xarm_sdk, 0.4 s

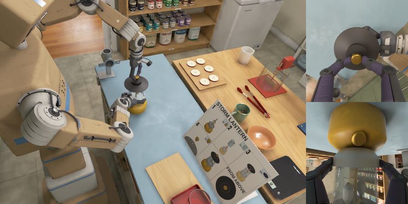R 466 95 90, 62 58 -53, -69 73 0, 93, tips 0 -57 146, 0 53 147. L 469 101 241, 0 0 -100, -79 -62 0, 17, tips 0 16 145, 0 -18 145. Base. Camera 100 -731 1059, 34 58 -74, 90 -43 8
right.set_servo_cartesian([466.1, 95.5, 89.8, 179.9, 57.9, -136.8])
right.set_gripper_position(627)
right.move_thumb(0.0, -56.6, 146.4)
right.move_index(0.0, 53.0, 146.5)
left.set_servo_cartesian([468.7, 101.2, 241.1, -179.9, -0.2, -51.8])
left.set_gripper_position(117)
left.move_thumb(0.0, 16.5, 144.7)
left.move_index(0.0, -17.5, 145.3)
base.move(0.0, 0.0, 0.0)

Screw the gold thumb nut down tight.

right.set_servo_cartesian([467.1, 95.0, 89.6, 179.9, 57.9, -136.9])
right.set_gripper_position(525)
right.move_thumb(0.0, -41.8, 147.3)
right.move_index(0.0, 27.1, 145.4)
left.set_servo_cartesian([470.3, 100.0, 241.0, -180.0, -0.1, -44.4])
left.set_gripper_position(174)
left.move_thumb(0.0, 21.7, 145.0)
left.move_index(0.0, -22.6, 145.7)
